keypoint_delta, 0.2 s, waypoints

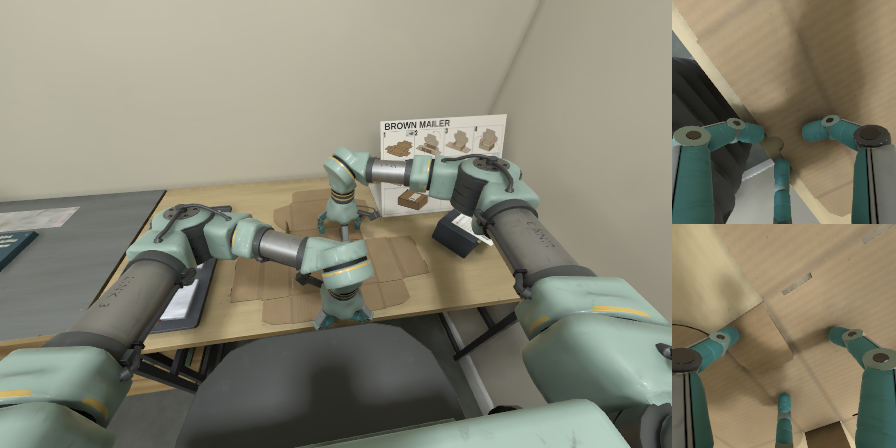R 17 516 456, 0 100 0, -79 0 -62, 111, tips 0 -64 146, 55 32 146, -55 32 147. L 10 532 228, -2 99 10, -16 -10 98, 45, tips 0 30 132, 25 -17 132, -25 -18 132. Base. Camera 534, 0 71 70, 100 0 0

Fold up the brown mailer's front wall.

R500514499497500498505500502t500505501i501500501m498500500 L502501489495485529493502541t500499500i502503501m499503500 B500500500
